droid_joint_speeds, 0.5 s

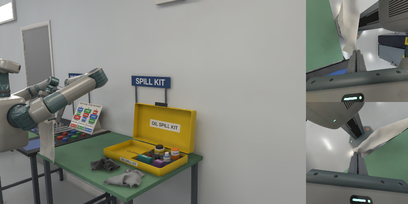R joints 120 25 -100 121 -39 80 -49, 339 -59 321, -43 0 -90, 64 71 -30, 2. L joints 96 43 -70 128 134 -105 6, 338 188 320, -42 0 -91, -91 0 42, 3. Torso joints 734. Base. Camera -453 -1617 697, 73 66 -16, 67 -74 -1

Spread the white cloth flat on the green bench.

[0.00, 0.00, 0.00, 0.00, 0.00, 0.00, 0.00, 1.00, 0.00, 0.00, 0.00, 0.00, 0.00, 0.00, 0.00, 0.97, 0.000, 0.000, 0.000, 0.000]
